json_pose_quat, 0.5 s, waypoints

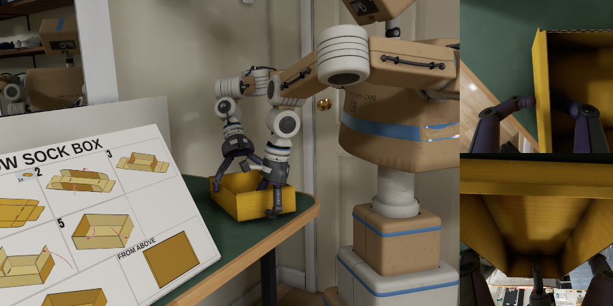R 432 -18 49, -8 57 -82, -99 -14 0, 126, tips 0 -88 136, 0 85 139. L 418 112 9, 18 -8 -98, 12 -99 10, 3, tips 0 12 127, 0 -8 126. Base. Camera 660 1043 379, -17 -96 -21, -98 18 -6
{"right": {"position": [0.432, -0.018, 0.049], "rotation": [0.197, -0.721, 0.626, 0.225], "gripper": 0.126, "thumb": [0.000, -0.088, 0.136], "index": [0.000, 0.085, 0.139]}, "left": {"position": [0.418, 0.112, 0.009], "rotation": [0.044, 0.993, 0.065, 0.089], "gripper": 0.003, "thumb": [0.000, 0.012, 0.127], "index": [0.000, -0.008, 0.126]}, "base": [0.000, 0.000, 0.000]}

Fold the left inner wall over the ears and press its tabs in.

{"right": {"position": [0.432, -0.017, 0.049], "index": [0.000, 0.084, 0.139]}, "left": {"position": [0.418, 0.114, 0.009], "rotation": [0.037, 0.993, 0.064, 0.091], "gripper": 0.000, "thumb": [0.000, -0.004, 0.119], "index": [0.000, 0.012, 0.116]}}
